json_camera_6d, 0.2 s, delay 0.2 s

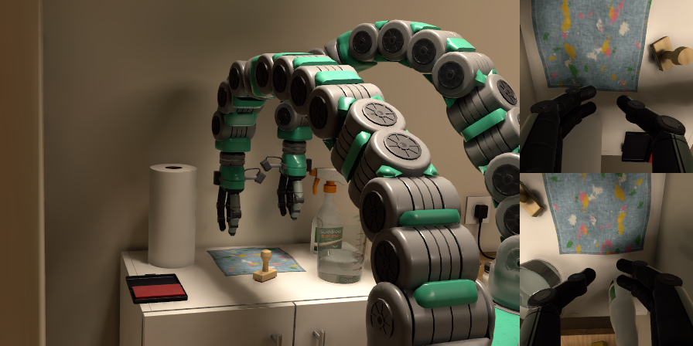R 77 96 1637, -4 98 17, -30 -18 94, 26, tips 0 -22 146, 12 21 147, -12 21 147. L -71 126 1551, -5 99 17, 31 17 -94, 25, tips 0 22 145, 12 -21 147, -12 -21 147. Camera 492, 5 -98 -17
{"right": {"position": [0.077, 0.096, 1.637], "rotation": [-0.952, 0.011, -0.306, -0.303, -0.177, 0.936], "gripper": 0.026, "thumb": [0.000, -0.022, 0.146], "index": [0.012, 0.021, 0.147], "middle": [-0.012, 0.021, 0.147]}, "left": {"position": [-0.071, 0.126, 1.551], "rotation": [0.951, -0.009, 0.310, 0.307, 0.172, -0.936], "gripper": 0.025, "thumb": [0.000, 0.022, 0.145], "index": [0.012, -0.021, 0.147], "middle": [-0.012, -0.021, 0.147]}}

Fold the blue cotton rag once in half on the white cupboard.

{"right": {"position": [0.075, 0.122, 1.626], "rotation": [-0.998, -0.034, -0.048, -0.041, -0.173, 0.984], "gripper": 0.026, "thumb": [0.000, -0.022, 0.146], "index": [0.012, 0.020, 0.146], "middle": [-0.012, 0.020, 0.146]}, "left": {"position": [-0.074, 0.125, 1.575], "rotation": [0.998, 0.043, 0.052, 0.044, 0.172, -0.984], "gripper": 0.026, "thumb": [0.000, 0.022, 0.145], "index": [0.012, -0.021, 0.147], "middle": [-0.012, -0.020, 0.146]}}
